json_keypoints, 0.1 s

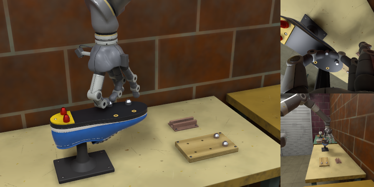R 664 221 177, 0 0 -100, 32 -95 0, 11, tips 0 -19 158, 30 105 172, 0 15 161, -30 98 174. Base. Camera -113 767 626, 70 -59 -41, -65 -76 -1
{"arm": {"points": [664.6, 220.3, 296.8, 659.4, 235.0, 176.9, 669.3, 206.0, 176.8], "thumb": [0.0, -18.6, 158.4], "index": [30.3, 105.2, 171.8], "middle": [0.0, 15.4, 160.8], "ring": [-30.3, 98.2, 174.2]}, "base": [0.0, 0.0, 0.000]}

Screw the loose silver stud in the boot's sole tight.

{"arm": {"points": [664.7, 220.6, 296.7, 651.8, 233.2, 176.7, 677.1, 208.1, 176.6], "thumb": [0.0, -21.2, 158.5], "index": [30.3, 108.2, 170.8], "middle": [0.0, 17.9, 160.9], "ring": [-30.3, 102.2, 172.2]}, "base": [0.1, 0.0, 0.000]}
